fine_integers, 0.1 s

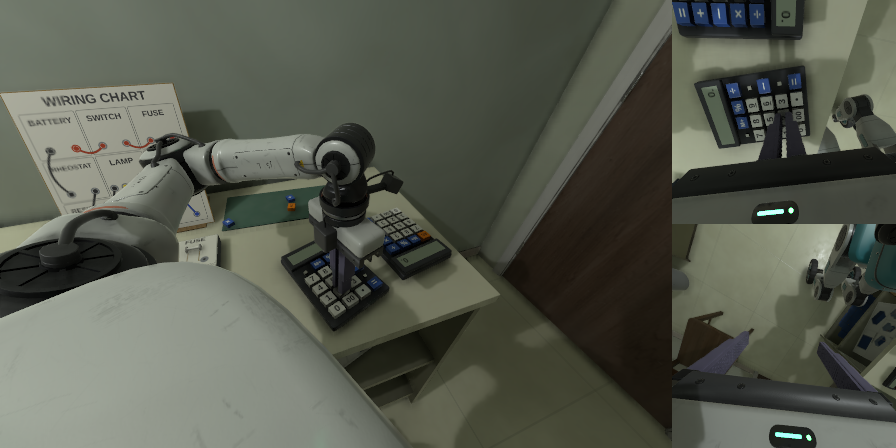R 300 -410 325, 0 0 -100, 0 100 0, 128. L 322 270 48, 0 0 -100, -7 -100 0, 7. Base. Head 49 40. Camera 126 64 434, 51 57 -64, 75 -66 0
30045,-40997,32478,2,31415,7,12800,32246,27037,4789,-31362,1094,43,738,0,0,0,8492,6991

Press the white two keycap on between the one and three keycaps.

30031,-40993,32487,3,31413,7,12800,32235,27042,4791,-31375,1136,0,16,-15,-1,-3,8490,6991
